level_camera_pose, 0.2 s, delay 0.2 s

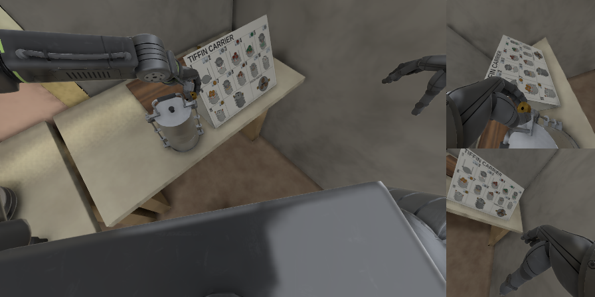R 411 279 283, 0 100 0, -17 0 98, 81, tips 13 -11 103, 18 89 104, 3 90 105, -11 90 102, -24 88 86. L -97 391 396, 0 100 0, -41 0 -91, 17, tips 12 -23 105, 20 -52 105, 6 -54 105, -9 -36 47, -18 -35 43. Base. Camera 615, 0 89 46, 100 0 0
R603570321500600500483500598081t500500500i500500500m500500500r500500500l500500500 L476598349500600500459500409017t500500500i500500500m500500500r500500500l500500500 B500500500

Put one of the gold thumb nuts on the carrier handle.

L476600349500600500459500409002t501481494i499507498m499511495
